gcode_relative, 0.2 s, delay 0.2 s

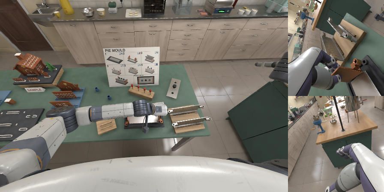R 430 -533 438, 76 -26 -60, -34 -94 -3, 96, tips 15 -12 123, 21 106 124, 4 106 125, -13 107 122, -28 104 102. L 429 -122 90, 38 -10 -92, 4 100 -9, 0, tips 15 -38 124, 24 -51 126, 7 -53 125, -10 -42 56, -22 -42 51. Base. Head -3 55. Camera 122 -4 725, 57 -3 -82, -5 -100 0

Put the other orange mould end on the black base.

T2 G91 G1 X-0.5 Y0.4 Z-1.4 A-1.5 B-0.3 C1.2 S0.6
